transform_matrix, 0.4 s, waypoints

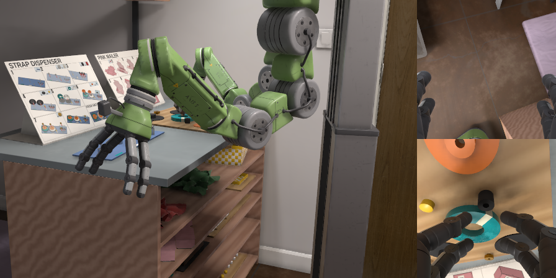R 440 -567 62, 33 -33 -88, 71 71 0, 32, tips 19 -24 147, 18 24 147, -18 24 147, -18 -25 147. L 425 541 133, 30 30 -91, 82 -57 8, 126, tips 18 74 147, 18 -74 147, -18 -74 147, -18 74 147. Base. Camera 144 1447 449, 9 -97 -24, -99 -10 3
right matrix: -0.623 0.708 0.332 0.440 0.625 0.706 -0.332 -0.567 -0.470 0.001 -0.883 0.062; gripper: 0.032; thumb: 0.019 -0.024 0.147; index: 0.018 0.024 0.147; middle: -0.018 0.024 0.147; ring: -0.018 -0.025 0.147
left matrix: 0.495 0.816 0.298 0.425 0.765 -0.572 0.296 0.541 0.412 0.082 -0.907 0.133; gripper: 0.126; thumb: 0.018 0.074 0.147; index: 0.018 -0.074 0.147; middle: -0.018 -0.074 0.147; ring: -0.018 0.074 0.147
base: 0.000 0.000 0.000

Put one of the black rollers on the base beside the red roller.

right matrix: -0.623 0.708 0.332 0.441 0.625 0.706 -0.332 -0.566 -0.470 0.001 -0.883 0.042; gripper: 0.026; thumb: 0.019 -0.020 0.147; index: 0.018 0.020 0.147; middle: -0.018 0.020 0.147; ring: -0.018 -0.020 0.147
left matrix: 0.495 0.816 0.298 0.425 0.765 -0.572 0.295 0.541 0.412 0.082 -0.908 0.133
